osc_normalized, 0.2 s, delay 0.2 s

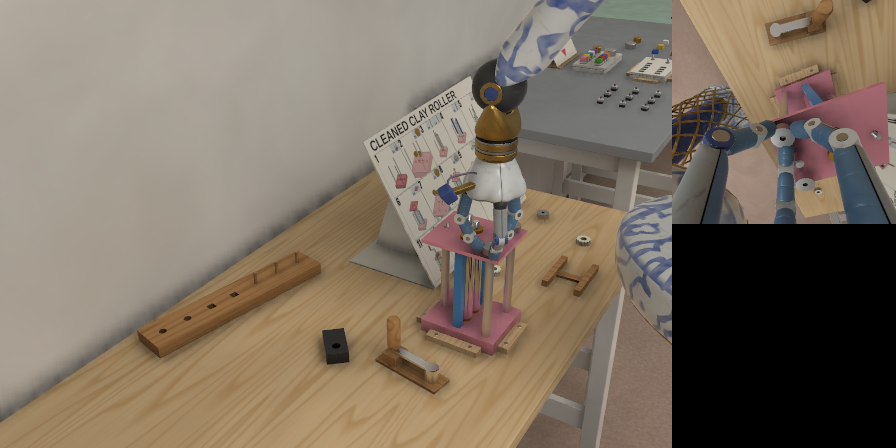R 269 311 194, -1 0 -100, 93 -38 -1, 18, tips 0 -18 146, 14 8 145, -13 11 145. Base. Camera -532 914 785, 80 -35 -48, -42 -90 -5

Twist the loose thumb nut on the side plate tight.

[0.000, 0.000, 0.000, -0.001, 0.001, -0.218, 0.95, 0.000, 0.000, 0.000, 0.000, 0.000, 0.000, 0.000, 0.000, 0.000, 0.000, 0.000, 0.000]
